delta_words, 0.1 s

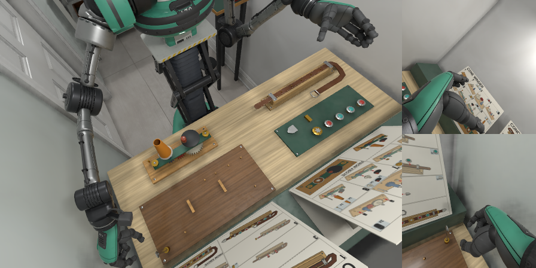R -244 621 -69, 36 93 -12, -33 0 -95, 20, tips 15 23 124, 15 71 125, 6 43 75, -10 40 66, -22 39 60. L 334 379 430, -10 5 -99, -99 2 10, 96, tips 15 12 123, 21 -106 124, 4 -106 125, -13 -107 122, -28 -104 102. Base. Camera 770, -9 91 41, 100 9 0

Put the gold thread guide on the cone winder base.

R right 12 down 30 near 5 tipaway 0 close 1t500500500i500500500m500500500r500500500l500500500 L right 0 B500500500
